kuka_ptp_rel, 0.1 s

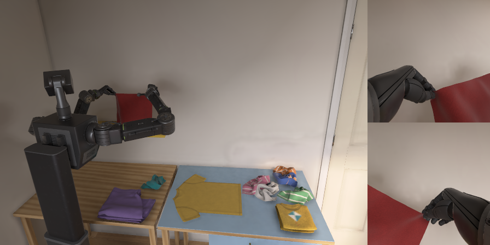R joints 91 61 -73 105 53 -28 55, 630 -183 1459, 60 48 -64, 68 11 73, 0, tips 12 39 105, 18 43 106, 3 38 105, -10 38 102, -23 40 92. L joints 50 14 -20 120 16 -70 45, 587 63 1459, 66 -52 -54, -68 -12 -72, 0, tips 11 -34 105, 17 -41 105, 3 -39 105, -11 -38 102, -23 -40 92. Torso joints 939. Base. Camera -928 -1002 1906, 87 33 -36, 33 -94 -5

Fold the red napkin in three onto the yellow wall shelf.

R: PTP_REL {A1 0.36, A2 -1.80, A3 -0.44, A4 -3.05, A5 0.64, A6 0.37, A7 -1.66}
L: PTP_REL {A1 1.26, A2 -0.44, A3 -0.60, A4 -3.01, A5 -0.42, A6 1.28, A7 -0.43}
